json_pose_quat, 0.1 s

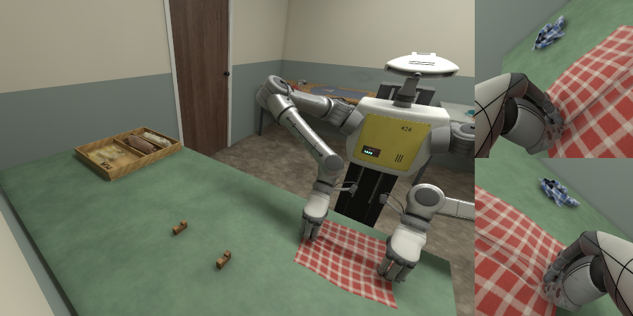R 591 -132 835, 3 -1 -100, 100 1 3, 0, tips 19 49 131, 25 62 135, 6 62 134, -11 59 131. L 595 82 835, 2 0 -100, -100 7 -2, 0, tips 19 -49 131, 24 -62 135, 6 -57 133, -11 -56 131. Base. Camera 1156 -73 1410, -73 -48 -50, -56 82 3
{"right": {"position": [0.591, -0.132, 0.835], "rotation": [0.014, 0.704, 0.710, 0.007], "gripper": 0.000, "thumb": [0.019, 0.049, 0.131], "index": [0.025, 0.062, 0.135], "middle": [0.006, 0.062, 0.134], "ring": [-0.011, 0.059, 0.131]}, "left": {"position": [0.595, 0.082, 0.835], "rotation": [0.008, -0.682, 0.731, -0.007], "gripper": 0.000, "thumb": [0.019, -0.049, 0.131], "index": [0.024, -0.062, 0.135], "middle": [0.006, -0.057, 0.133], "ring": [-0.011, -0.056, 0.131]}, "base": [0.000, 0.000, 0.000]}

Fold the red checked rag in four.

{"right": {"position": [0.591, -0.131, 0.838], "rotation": [0.013, 0.704, 0.711, 0.005], "thumb": [0.021, 0.070, 0.121], "index": [0.022, 0.046, 0.129], "middle": [0.006, 0.055, 0.131], "ring": [-0.011, 0.058, 0.131]}, "left": {"position": [0.595, 0.082, 0.839], "rotation": [0.007, -0.682, 0.731, -0.006], "thumb": [0.020, -0.068, 0.121], "index": [0.022, -0.045, 0.128], "middle": [0.006, -0.054, 0.131], "ring": [-0.011, -0.057, 0.131]}}
